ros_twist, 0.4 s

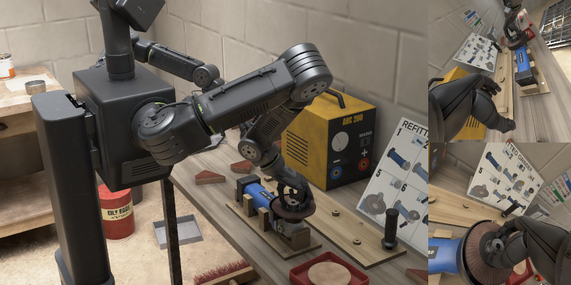R 420 -161 119, 0 0 -100, 83 -56 0, 35, tips 13 16 104, 20 63 105, 5 63 106, -8 34 51, -18 33 46. L 437 193 179, 0 0 -100, -50 87 0, 62, tips 13 -2 104, 17 -76 105, 3 -77 105, -10 -77 102, -23 -76 91. Base. Camera -284 -1181 856, 39 82 -41, 89 -45 -5

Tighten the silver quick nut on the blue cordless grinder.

right_twist: {linear: {x: -0.004, y: -0.003, z: 0.000}, angular: {x: 0.01, y: 0.04, z: 2.09}}
right_gripper: {position: 0.036}
right_thumb: {thumb_x: 0.000, thumb_y: 0.000, thumb_z: 0.000}
right_index: {index_x: 0.000, index_y: 0.000, index_z: 0.000}
right_middle: {middle_x: 0.000, middle_y: 0.000, middle_z: 0.000}
right_ring: {ring_x: 0.000, ring_y: 0.000, ring_z: 0.003}
right_little: {little_x: 0.002, little_y: -0.001, little_z: 0.006}
left_twist: {linear: {x: 0.000, y: -0.003, z: 0.000}, angular: {x: 0.00, y: 0.00, z: 0.00}}
left_gripper: {position: 0.062}
left_thumb: {thumb_x: 0.000, thumb_y: 0.000, thumb_z: 0.000}
left_index: {index_x: 0.000, index_y: 0.000, index_z: 0.000}
left_middle: {middle_x: 0.000, middle_y: 0.000, middle_z: 0.000}
left_ring: {ring_x: 0.000, ring_y: 0.000, ring_z: 0.000}
left_little: {little_x: 0.000, little_y: 0.000, little_z: 0.000}
cmd_vel: {linear: {x: 0.000, y: 0.000}, angular: {z: 0.000}}
